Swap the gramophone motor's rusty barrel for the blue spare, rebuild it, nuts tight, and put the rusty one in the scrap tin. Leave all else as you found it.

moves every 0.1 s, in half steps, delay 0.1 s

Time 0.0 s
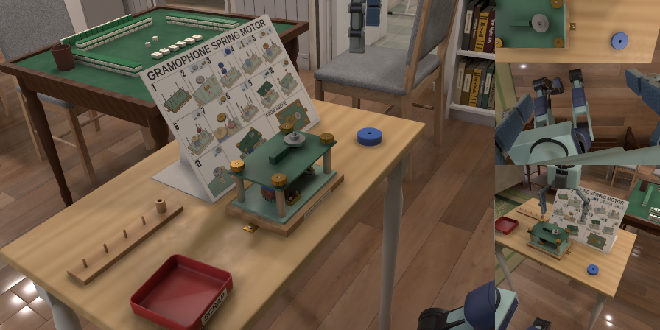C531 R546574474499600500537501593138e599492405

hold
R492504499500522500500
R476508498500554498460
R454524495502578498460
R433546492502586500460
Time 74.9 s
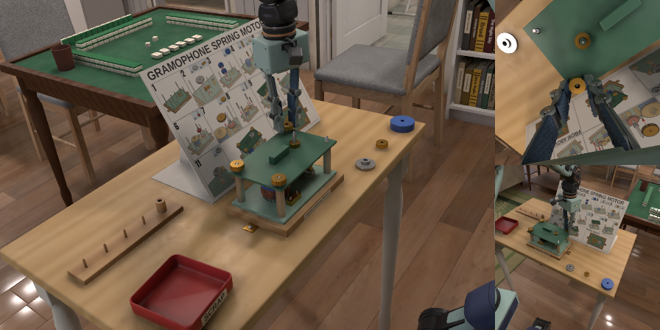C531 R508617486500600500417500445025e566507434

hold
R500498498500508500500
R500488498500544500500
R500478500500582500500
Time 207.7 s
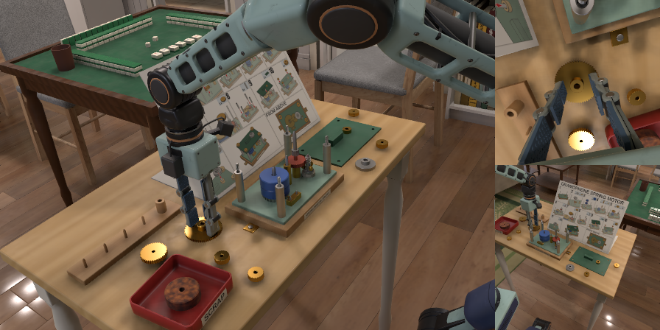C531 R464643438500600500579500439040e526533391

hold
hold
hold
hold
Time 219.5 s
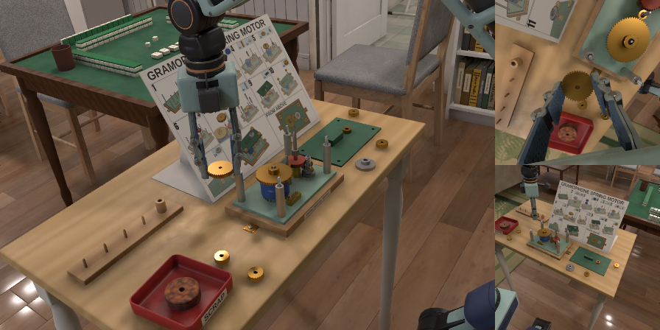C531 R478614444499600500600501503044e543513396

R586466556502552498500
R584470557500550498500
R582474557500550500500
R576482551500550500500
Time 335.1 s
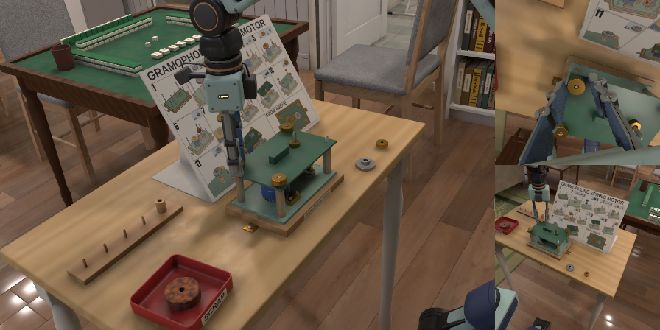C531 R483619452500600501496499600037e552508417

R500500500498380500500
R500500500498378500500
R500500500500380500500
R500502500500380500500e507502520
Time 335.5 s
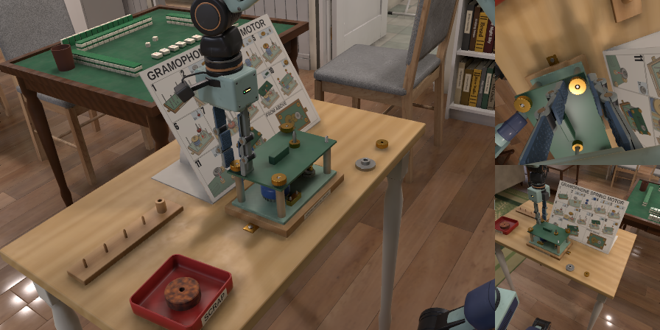C531 R483619452500600500419500559037e555508422

R500502500500380498500
R500500500498380498500
R500500500498388500479
R500500500500430500500
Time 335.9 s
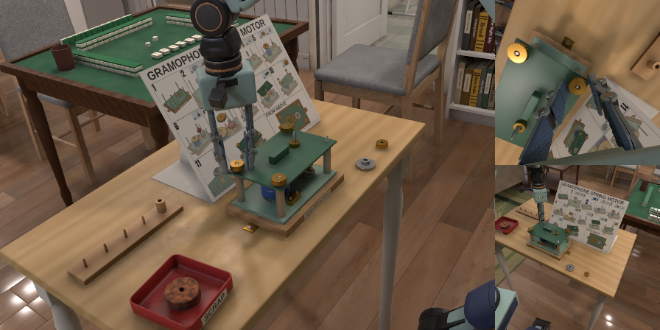C531 R483619452500600500404500474037e557509427

R500500498500482500500
R500500500500546500500
R500500500500596500500
R500500500500616500500
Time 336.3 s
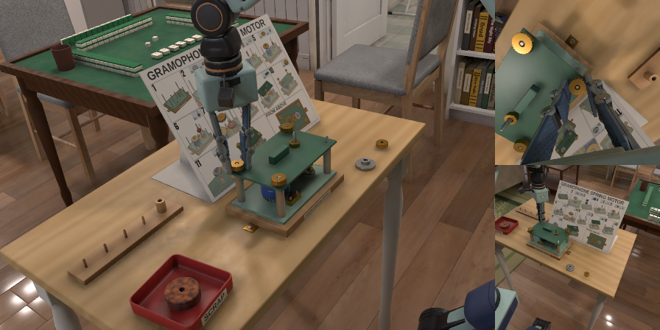C531 R483619452500600500402500478025e557509428

R500500500502618502500
R500500500502620500500
R500500500502620500500
R500498502502620502500
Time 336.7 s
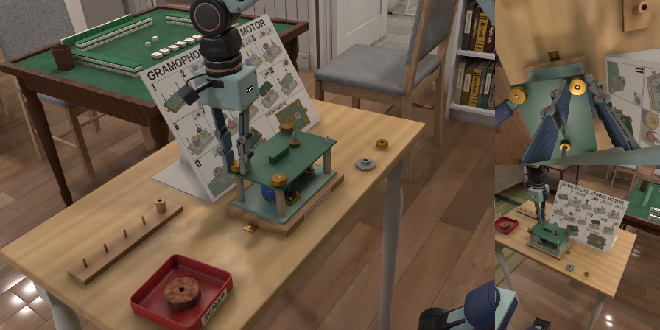C531 R483619452500600500422500562025e555508423

R500498502502620502500
R500498502502620502500
R500498502502620500500
R500498502502620500500
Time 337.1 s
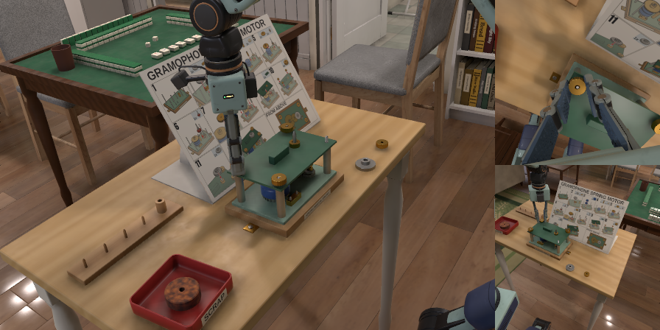C531 R483619452500600499500501600025e552508418

R500498502504622502500
R500498502504620502500
R500496502502618500500
R500496502502610500500e484506469
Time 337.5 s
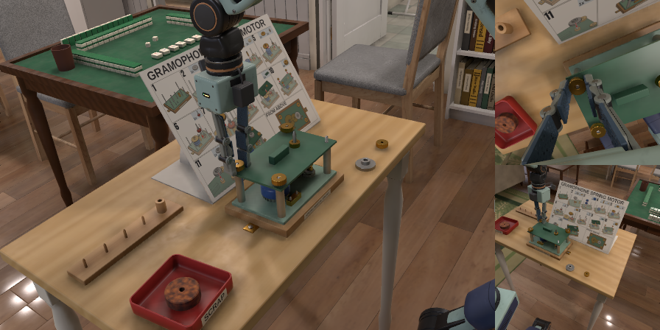C531 R483619452500600500578501562025e550509413

R500496502502596500500
R500496502502574500500
R500496502502556500500
R500496502502532500500
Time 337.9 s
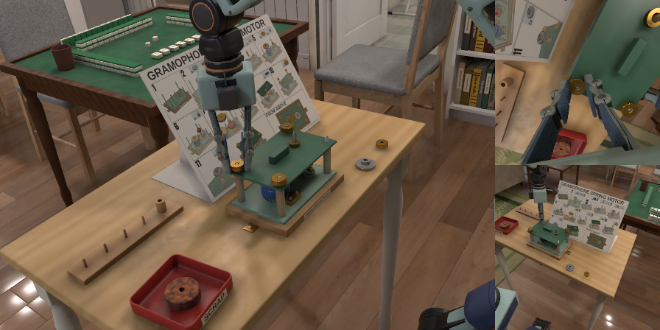C531 R483619452500600499600500502025e547510407

hold
hold
R502496502502520500500
R502496504502542500500
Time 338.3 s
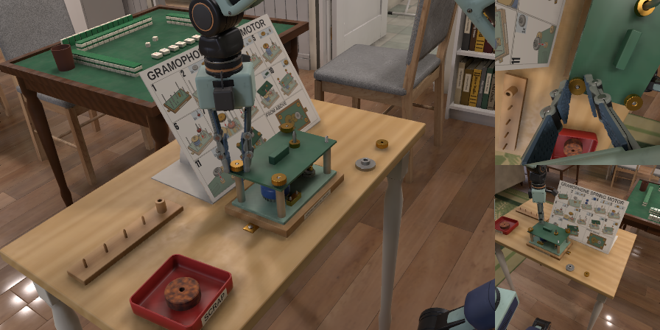C531 R483619452500600499600500491025e547510406

R502496504502550500500
R502496502502550500500
R500496502502552500500
R500496502500550500500
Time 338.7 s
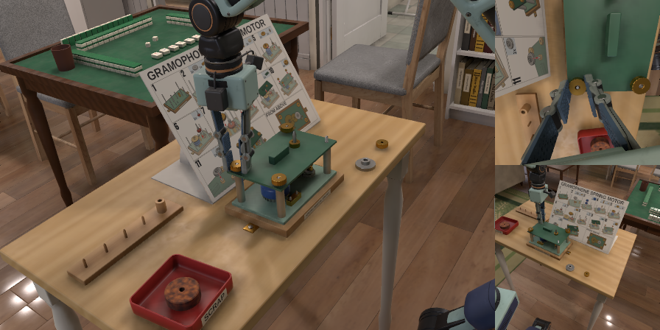C531 R483619452500600500590500456025e546511404

R500496502500532500500
hold
hold
R500496500500502500517
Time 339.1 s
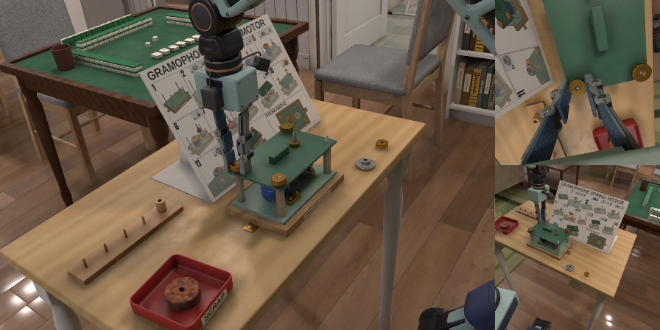C531 R483620452500600500581500441025e544512403

hold
hold
hold
R500502500500500500500
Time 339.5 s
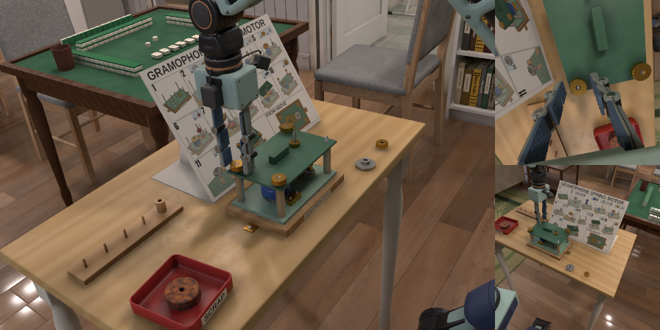C531 R483619452500600500580500440042e545511403

hold
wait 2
R500478498500484500500
R504456500500468500500
R517440509500462500500
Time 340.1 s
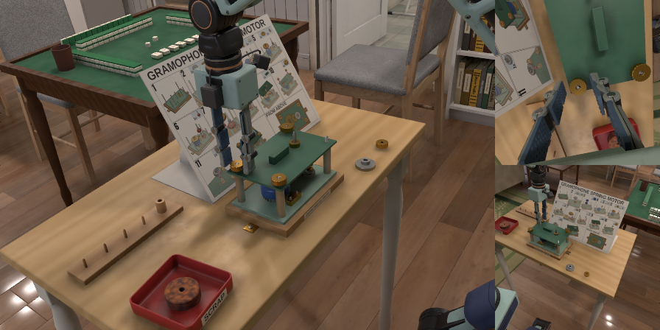C531 R483617452500600500583500444042e546511403

R531438520500462498500
R557450536500462498500
R579472549498462500500
R590492556498462500500
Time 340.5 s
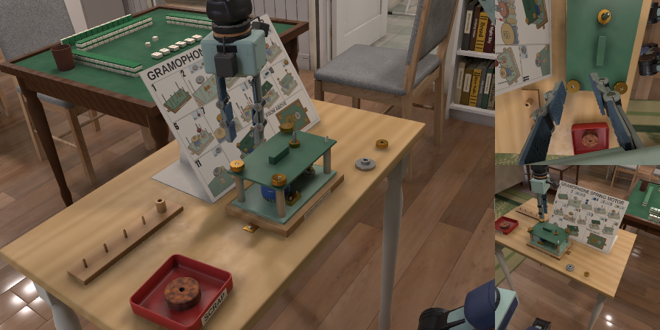C531 R490605456500600501595500470042e554505405

R592506558500464498500
R592516558500462498500
R592522558500462498500
R590528556500462498500
